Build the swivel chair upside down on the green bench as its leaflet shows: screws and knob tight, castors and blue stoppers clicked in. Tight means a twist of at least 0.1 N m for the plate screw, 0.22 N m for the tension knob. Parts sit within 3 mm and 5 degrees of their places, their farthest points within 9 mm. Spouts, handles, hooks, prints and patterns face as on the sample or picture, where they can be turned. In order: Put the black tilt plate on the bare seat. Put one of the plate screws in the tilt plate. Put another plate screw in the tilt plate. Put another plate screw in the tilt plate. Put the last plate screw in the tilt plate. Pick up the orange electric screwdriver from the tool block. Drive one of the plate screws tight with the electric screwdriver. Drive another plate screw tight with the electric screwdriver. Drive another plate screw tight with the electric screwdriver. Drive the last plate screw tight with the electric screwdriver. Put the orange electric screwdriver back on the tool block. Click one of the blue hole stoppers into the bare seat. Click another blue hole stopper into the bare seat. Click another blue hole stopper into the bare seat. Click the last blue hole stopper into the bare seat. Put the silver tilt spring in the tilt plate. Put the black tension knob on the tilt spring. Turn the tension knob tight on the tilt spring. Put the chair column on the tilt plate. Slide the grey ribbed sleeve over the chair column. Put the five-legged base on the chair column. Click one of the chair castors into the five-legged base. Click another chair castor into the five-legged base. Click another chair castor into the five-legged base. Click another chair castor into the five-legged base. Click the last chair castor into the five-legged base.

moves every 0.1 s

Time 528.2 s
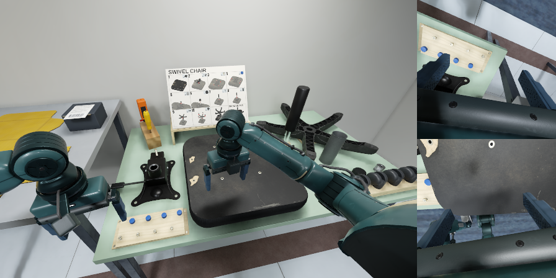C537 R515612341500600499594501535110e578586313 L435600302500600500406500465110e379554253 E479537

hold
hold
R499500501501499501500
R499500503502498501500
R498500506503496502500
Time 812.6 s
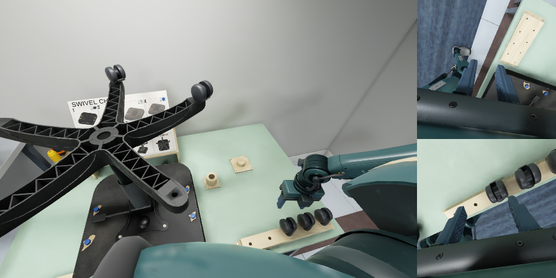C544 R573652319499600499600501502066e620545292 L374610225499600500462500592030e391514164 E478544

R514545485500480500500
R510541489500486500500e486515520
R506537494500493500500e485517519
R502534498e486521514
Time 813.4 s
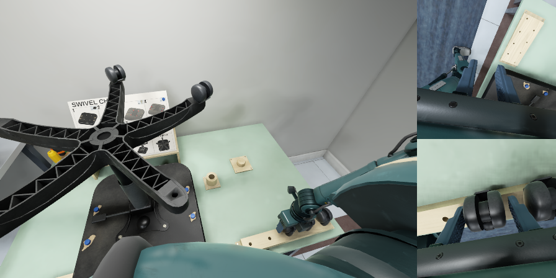C544 R577683313498600499597502523066e610560303 L374610225499600500462500592030e391514164 E478544

hold
hold
hold
R500499500500500500460
R500500500500500500460
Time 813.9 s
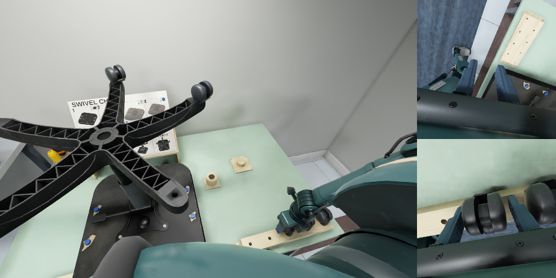C544 R577684313498600499597502523066e609561304 L374610225499600500462500592030e391514165 E478544

R500500500500500500460
R500500500500500500460
R500500500500500500460
R500500500500500500490
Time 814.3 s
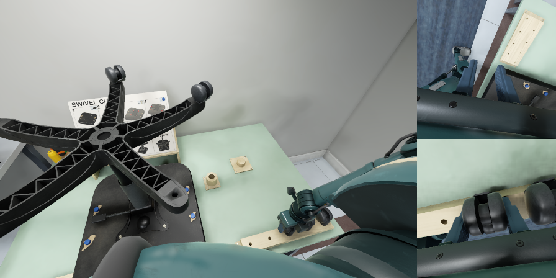C544 R577684313498600499597502523047e609561304 L374610225499600500462500592030e391514165 E478544

R500497500500500500490
R500492500500500500490
R500486501
R500481501
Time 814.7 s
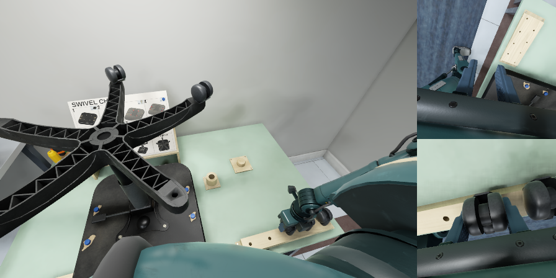C544 R577681313498600499597502523047e611559303 L374610225499600500462500592030e391514164 E478544

R499473503500504500500
R498462507500512500500
R495454511500519500500
R492451511500522500500
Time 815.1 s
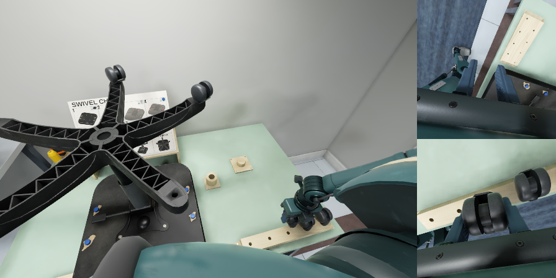C544 R576665316498600499600502507047e617550296 L374610225499600500462500592030e391514165 E478544

R487451511500522500500
R483451512500522500500
R479453512500521500500
R477455511500521500500
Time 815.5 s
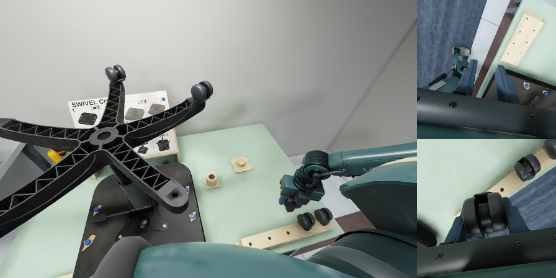C544 R569644321498600500597501475047e621543290 L374610225499600500462500592030e391514165 E478544

R475455511500522500500
R475455511499522500500
R474455510499521500500
R474455509500521500500
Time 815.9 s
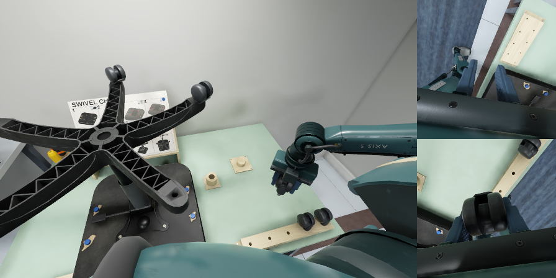C544 R559624326499600499584501445047e621542291 L374610225499600500462500592030e391514165 E478544

R475454508500522500500
R475454505500522500500
R475454501500522500500
R475454497500521500500e488493518 Le500500501
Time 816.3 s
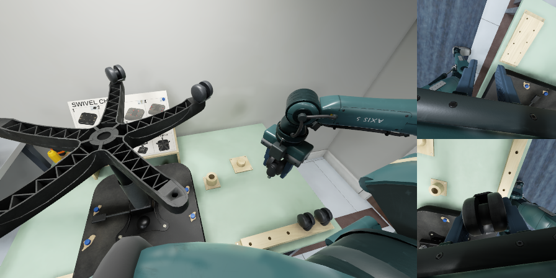C544 R548604328499600500562500421047e617542298 L374610225499600500462500592030e391514164 E478544

R475454494500521500500e487491520
R475454492500522500500e485489520
R476454492500522500500
R476454493500522500500
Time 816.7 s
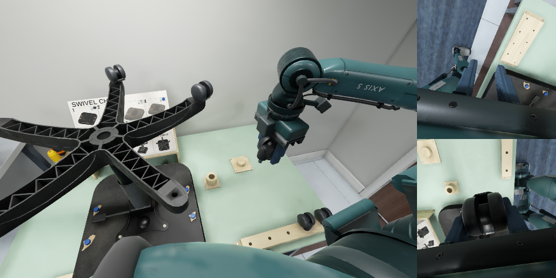C544 R537583325499600500534501406047e610537307 L374610225499600500462500592030e391513165 E478544

R476454492499522500500
R475455491499522501500
R473457488500523500500
R471461483500524499500e469471519
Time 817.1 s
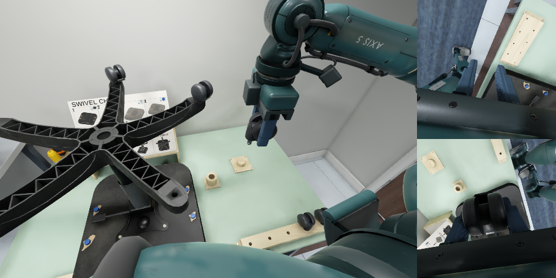C544 R526564320500600500501500400047e599529317 L374610225499600500462500592030e391513165 E478544

R469468476500524499500
R467478468499524500500
R466487463499524499500
R467493460499523499500
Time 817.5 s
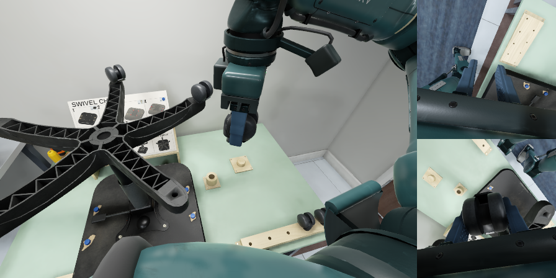C544 R512553308502600499466500406047e583516324 L374610225499600500462500592030e391513165 E478544

R467497459499522499500
R467498459499521499500e456471501
R469500464499517499500e458474498
R472504471499511500500e463482498
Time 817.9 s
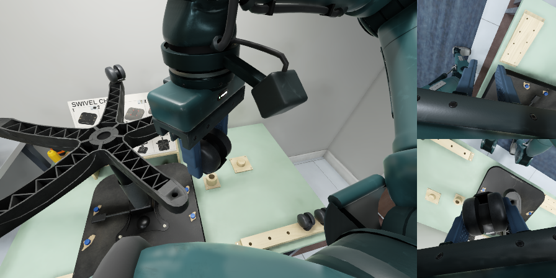C544 R499552290504600498440501420047e564504325 L374610225499600500462500592030e391513165 E478544

R478508479499506501500
R483508485
R490506491
R495503496500500500500
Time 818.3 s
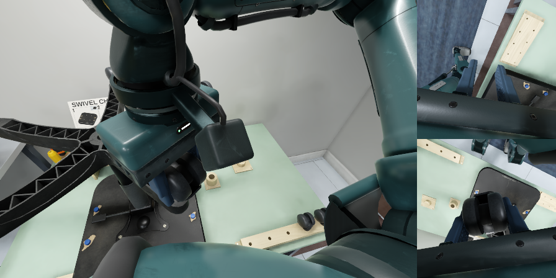C544 R491555283503600497436500423047e554502324 L374610225499600500462500592030e391514165 E478544

hold
hold
hold
hold
R498504502
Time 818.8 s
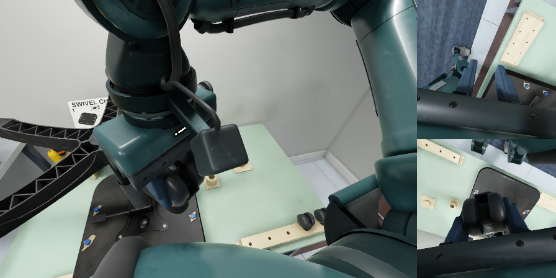C544 R491556283504600497436500423047e553501324 L374610225499600500462500592030e391514165 E478544

R496509504499500500500
R496511504
R498511502
R500510500
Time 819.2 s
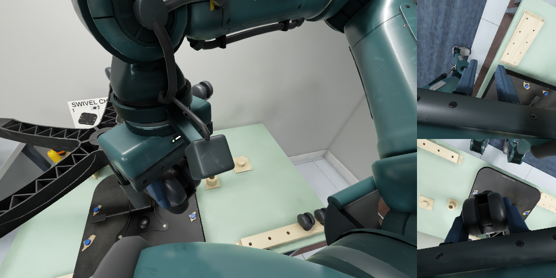C544 R490560284504600496436499423047e552504326 L374610225499600500462500592030e391514165 E478544

R500508500
R500508500
R500507500
R500504500
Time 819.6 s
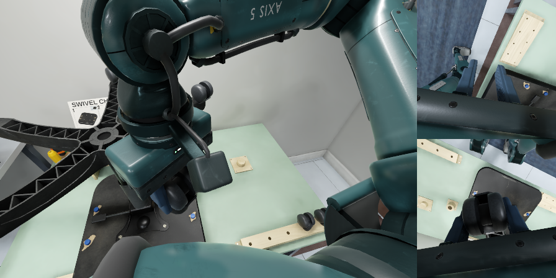C544 R490564284503600496436499423047e551505326 L374610225499600500462500592030e391514165 E478544

hold
hold
R501505499
R501510499
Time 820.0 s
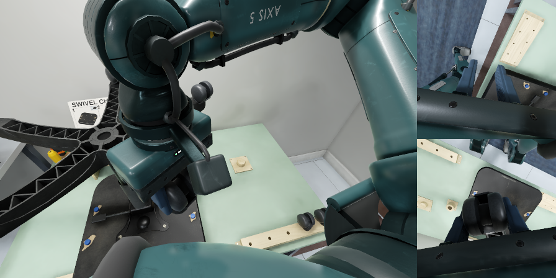C544 R490565284503600496436499423047e551506327 L374610225499600500462500592030e391514165 E478544

R501513499
R501514499
R501513499
R501514501
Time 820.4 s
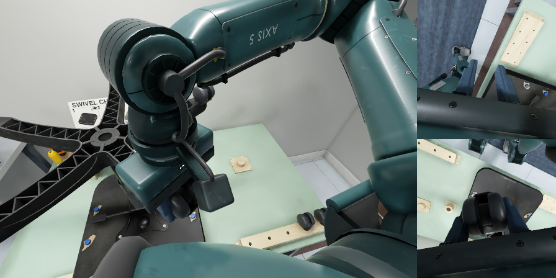C544 R490569284502600496436498423047e551508328 L374610225499600500462499592030e390514165 E478544

R500513502
hold
hold
R498504504
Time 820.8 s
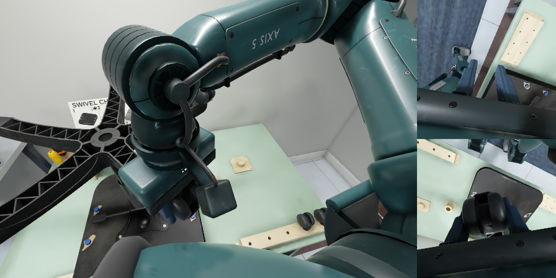C544 R490570283502600497436499423047e551508328 L374611225499600500462499592030e390514165 E478544

R498497505
R501494510500497498500
R508493515500494498500
R517495526501489499500
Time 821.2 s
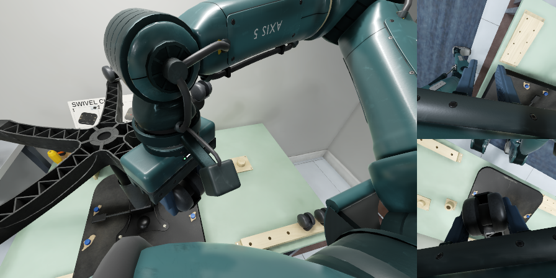C544 R492567286503600496440498420047e554509328 L374610225499600500462500592030e391514165 E478544

R522498536501484500500
R523499542501482500500
R520499543502481500500
R516499545502481501500e530513496
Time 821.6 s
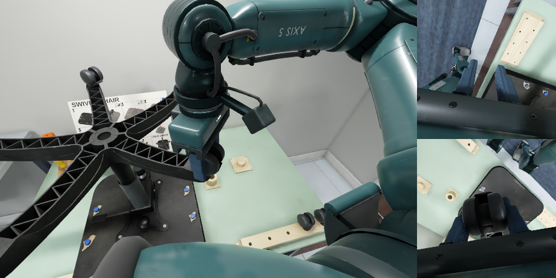C544 R501567303504600497463499407047e570517328 L374610225499600500462500592030e391514165 E478544

R513499546501481501500e525512496
R510499547501482501500e518511497
R507499547501482501500e512509498
R503499548502482501500e505507500
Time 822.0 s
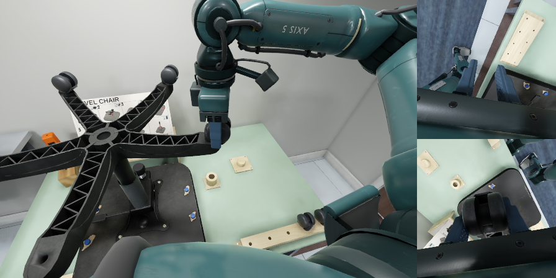C544 R506567323505600498491498400047e578521327 L374610225499600500462500592030e391513165 E478544

R500499548502481501500e499507502
R496499548501481501500e494503503
R492499548501481501500e487503505
R488498547501481501500e482502506
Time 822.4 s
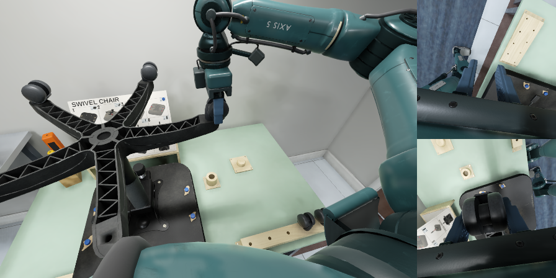C544 R505567344505600499520498402047e575524329 L374610225499600500462500592030e391513165 E478544

R485498546501481501500
R482498544501482502500
R481499540501483502500
R483498531502487502500
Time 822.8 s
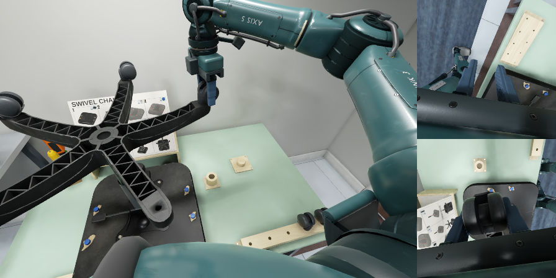C544 R498567362504600500546498411047e564524332 L374610225499600500462500592030e391513164 E478544

R488498520502491502500
R493498510
hold
hold
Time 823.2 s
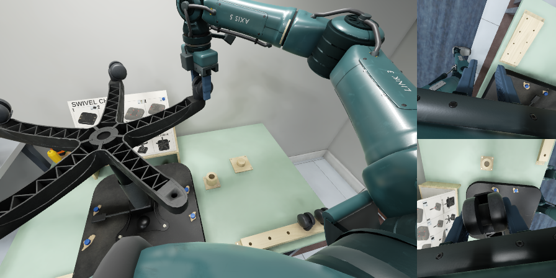C544 R495567368504600501553499415047e559524332 L374610225499600500462500592030e391513165 E478544

hold
R499499501501500502519
hold
R500500500500501501500
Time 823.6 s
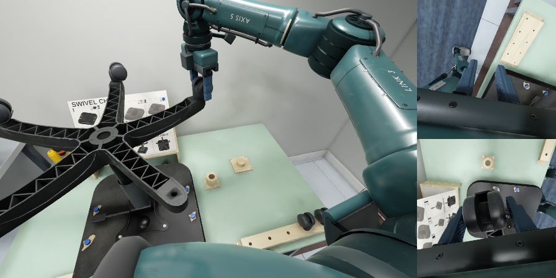C544 R495567368503600502553500415065e559524332 L374610225499600500462500592030e391513165 E478544

hold
hold
hold
R500496500
R500488500
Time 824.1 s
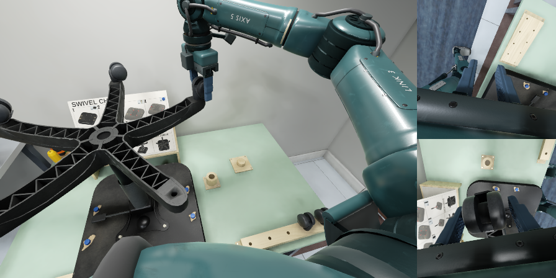C544 R495566368503600502553500415066e559524332 L374610225499600500462500592030e391513165 E478544

R500477500
R500466500
R508465497500498500500e504477493
R523472492500494501500e522480492
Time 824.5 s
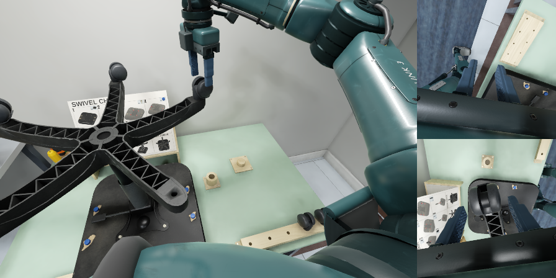C544 R496554368503600502554500416066e559517331 L374610225499600500462500592030e391513165 E478544

R538484488499492501500e539492491
R547497486499490501500
R550506485498489501500
R549512484498488501500
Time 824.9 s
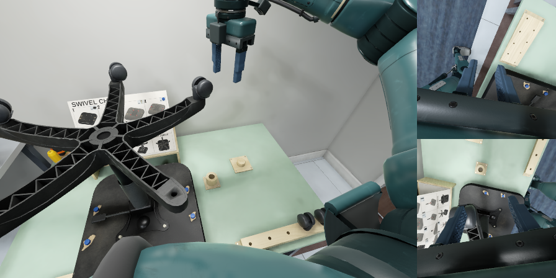C544 R515551362500600501565501424066e578517326 L374610225499600500462500592030e391513165 E478544

R547518484499488501500
R544525484499488501500
R539531484499489500500
R534536484499489500500
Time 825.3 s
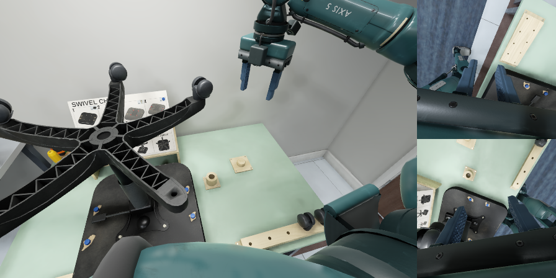C544 R534561355499600500578501437066e597526318 L374610225499600500462500592030e391513165 E478544

R532539484499489500500
R531540485500489500500
R530541485500489500500
R529541485500489500500
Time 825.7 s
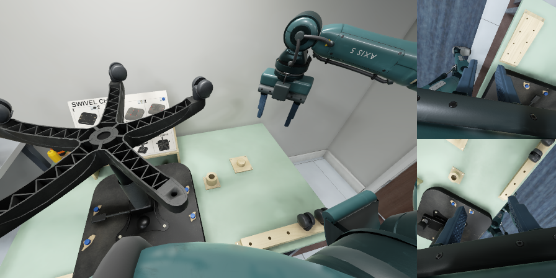C544 R548579348498600500587501451066e611535307 L374610225499600500462500592030e391513165 E478544

R530541485500489499500
R530541485500489499500
R529541485500489500500
R528542485500489500500
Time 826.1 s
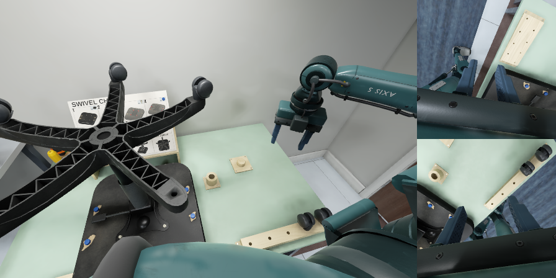C544 R561597341499600500594501466066e620539294 L374610225499600500462500592030e391513165 E478544

R527542485500489500500
R526543485500489500500
R525544485500489500500
R524545486500489500500
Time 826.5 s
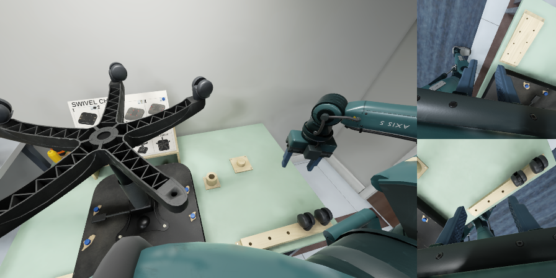C544 R572615335498600500598501483066e624540284 L374610225499600500462500592030e391513165 E478544

R524546486500489500500
R524546485500489500500
R524545485500489500500
R523545486500489500500
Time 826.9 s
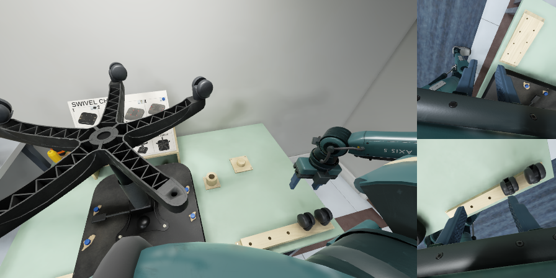C544 R582636329498600500600502499066e625540281 L374610225499600500462500592030e391513165 E478544

R522545486500489500500
R523545486500489499500
R522545486500490499500
R521544487500490500500
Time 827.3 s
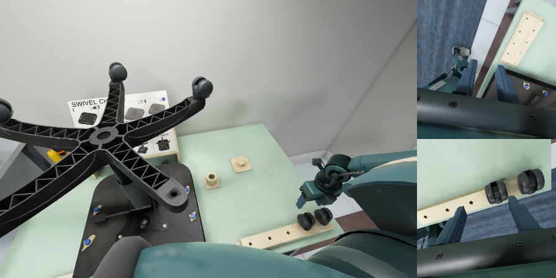C544 R592656322499600499599501515066e623542286 L374610225499600500462500592030e391513165 E478544

R516541490501492500500
R510537493501496500500
R504535496500498500500
R502534498
